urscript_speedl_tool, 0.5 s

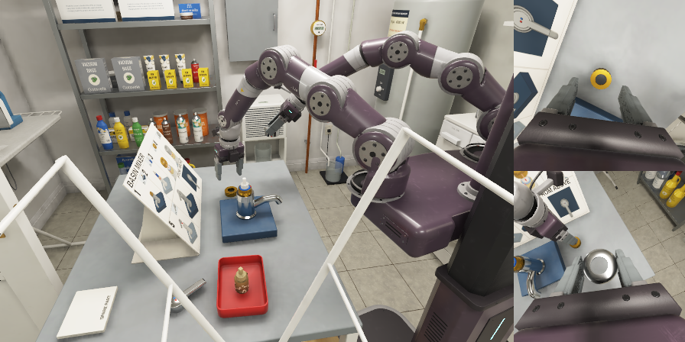R 43 416 1027, -65 75 9, 14 0 99, 54. L -117 552 933, -10 99 9, 89 4 46, 70. Base. Camera 643, -1 50 86, 100 3 0

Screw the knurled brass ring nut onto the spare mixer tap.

speedl(in_tool([0.000, 0.000, -0.001, 0.00, 0.00, 0.00]), a=5) # right
rq_move(134) # right
speedl(in_tool([-0.005, 0.003, 0.036, -0.07, -0.21, 0.02]), a=5) # left
rq_move(64) # left
set_base([0.000, 0.000, 0.000])
